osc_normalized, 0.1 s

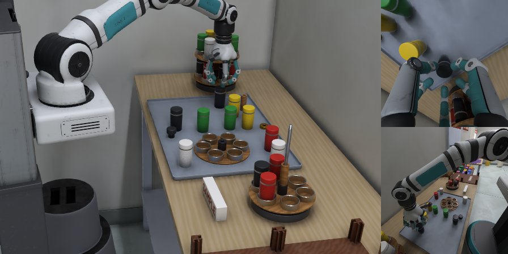R 684 351 113, 0 0 -100, 21 98 0, 52, tips 0 -34 146, 32 -10 147, 20 27 146, -20 28 146, -32 -11 146. Base. Camera -131 -1327 873, 34 82 -46, 93 -37 3

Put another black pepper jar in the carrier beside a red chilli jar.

[0.001, -0.002, -0.029, 0.000, 0.000, 0.000, 0.35, 0.000, 0.000, 0.000, 0.000, 0.000, 0.000, 0.000, 0.000, 0.000, 0.000, 0.000, 0.000, 0.000, 0.000, 0.000, 0.000, 0.000, 0.000]
